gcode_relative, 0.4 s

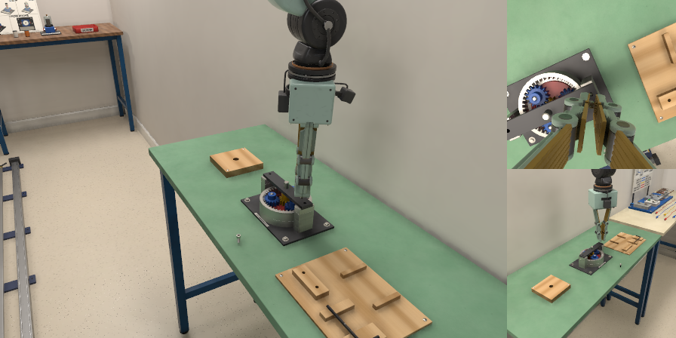R 799 -301 123, -1 0 -100, -65 -76 1, 8. Base. Camera 256 -855 575, 52 71 -47, 80 -59 0

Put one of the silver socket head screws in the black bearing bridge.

G91 G1 X4.6 Y-2.5 Z-4.5 A0.3 B-0.1 C2.7 S0.0
